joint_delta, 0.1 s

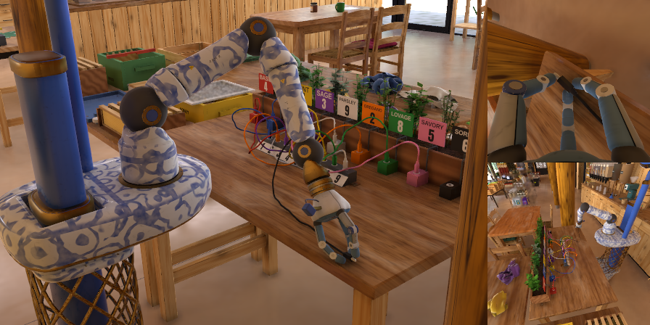R joints 4 61 -44 118 25 -4 -131, 329 -417 839, -9 -65 -76, 11 75 -65, 22, tips 0 -32 146, 13 8 148, -10 4 145. Torso joints 579. Base. Camera -443 -1166 1505, 52 77 -38, 82 -57 -4

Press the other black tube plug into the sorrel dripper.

R389608435515574466556498t500501500i499501500m502500500 B500500500
